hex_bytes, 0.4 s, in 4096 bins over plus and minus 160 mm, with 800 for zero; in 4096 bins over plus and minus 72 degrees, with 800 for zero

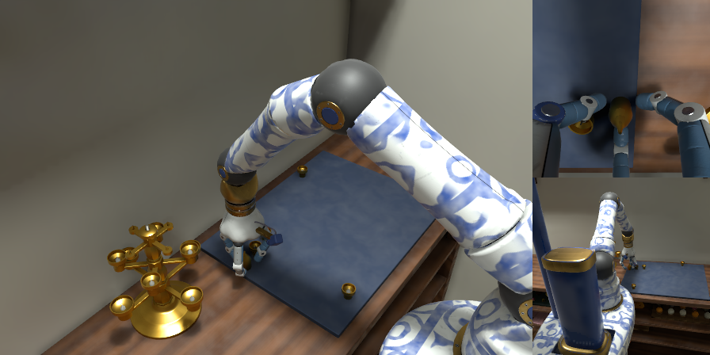R -66 769 734, 0 100 0, -94 0 -33, 39, tips 0 -28 146, 24 14 146, -24 14 146. Base. Camera 802, -2 60 80, 100 3 0

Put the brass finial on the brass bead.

800800800800800800CA280083A7FE7D37E880182E7E5801800800800
